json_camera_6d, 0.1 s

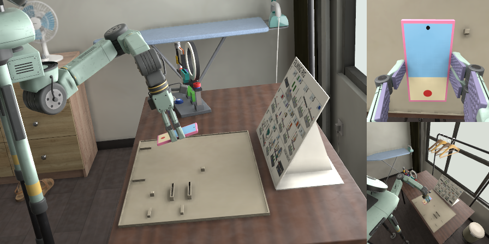R -22 28 1552, 35 86 36, 2 37 -93, 67. Base. Camera 1497, -11 -92 -38
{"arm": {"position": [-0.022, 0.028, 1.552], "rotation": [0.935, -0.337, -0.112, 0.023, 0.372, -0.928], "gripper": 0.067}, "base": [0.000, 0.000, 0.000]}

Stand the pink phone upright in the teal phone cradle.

{"arm": {"position": [-0.008, -0.012, 1.586], "rotation": [0.879, -0.458, -0.136, 0.049, 0.370, -0.928], "gripper": 0.057}, "base": [0.000, 0.000, 0.000]}
